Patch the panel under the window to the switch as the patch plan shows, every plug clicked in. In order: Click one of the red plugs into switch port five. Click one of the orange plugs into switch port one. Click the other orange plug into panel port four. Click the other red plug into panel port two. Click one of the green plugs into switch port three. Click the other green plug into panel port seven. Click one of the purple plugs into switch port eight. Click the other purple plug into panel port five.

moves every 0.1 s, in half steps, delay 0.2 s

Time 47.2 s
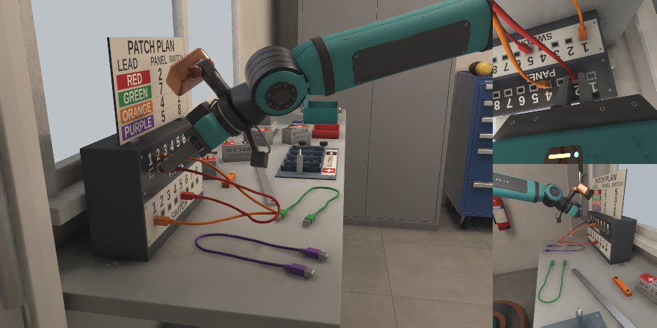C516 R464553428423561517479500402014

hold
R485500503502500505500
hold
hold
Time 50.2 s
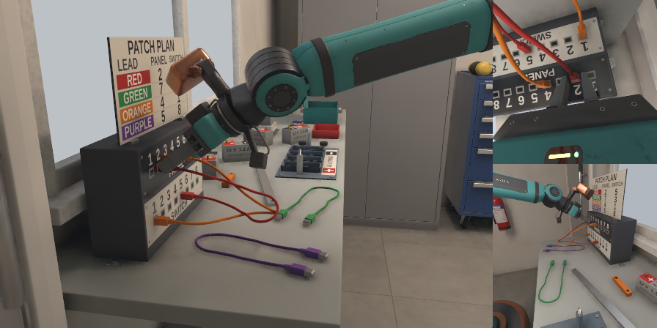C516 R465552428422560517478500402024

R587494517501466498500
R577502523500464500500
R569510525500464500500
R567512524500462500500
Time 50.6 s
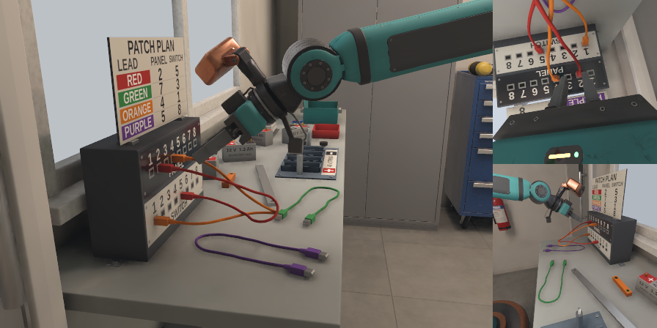C516 R479549429421561506493500400027

R569512525500460500503
R575512526500458500500
R579514526500454500500
R582518530500452500500
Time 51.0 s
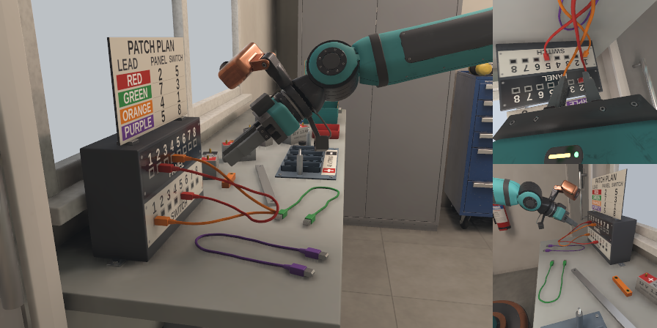C516 R491551434422561488516500401030

R581522532499452502500
R579528535500452500500
R579530535500452500500
R577536539500452500500
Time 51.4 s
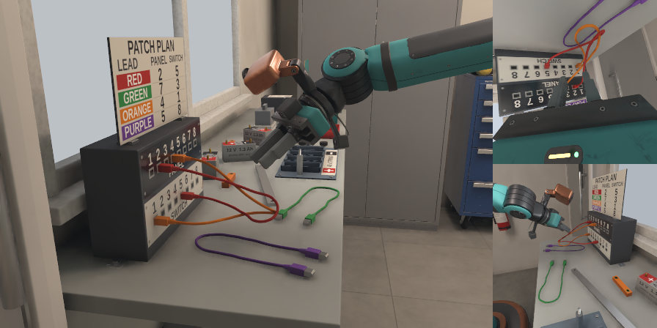C516 R505555439428561467542500409030

R576542541500452500500
R574548544499452497500
R573550546499452497500
R568546543499456497500
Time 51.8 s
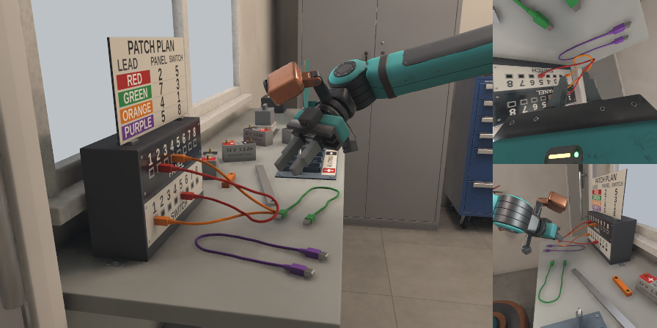C516 R517561446439560448565501424030

R562542537501460498503
R550534530501468498500
R538526522501476498500
R526516515502484497500
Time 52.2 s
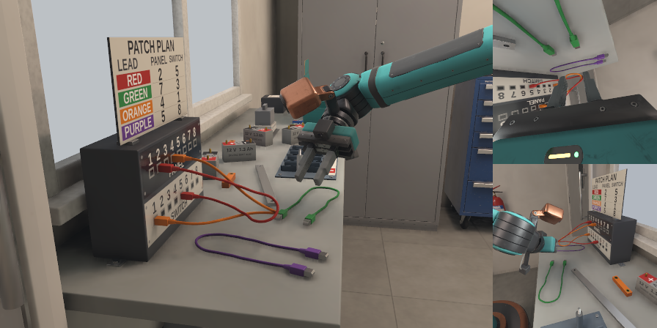C516 R528569453454560435582501443033

R516510509502490497500
hold
R503502502
hold
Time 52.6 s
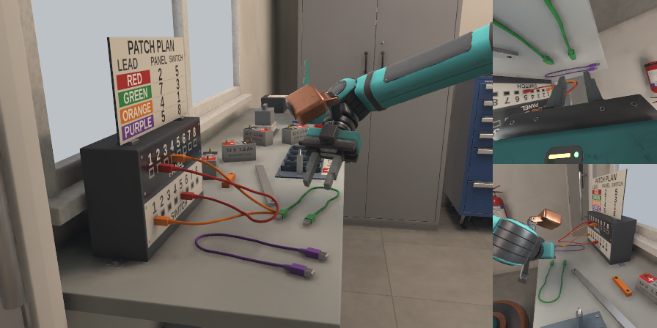C516 R532572456460561431587501451033

hold
hold
hold
R502498497
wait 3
R499516493
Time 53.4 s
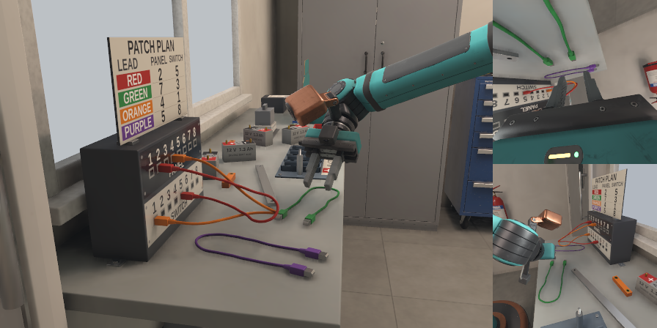C516 R533572456461561431587500451033

R494534485497498501500
R489552478
R488558477
R489550475500498500500
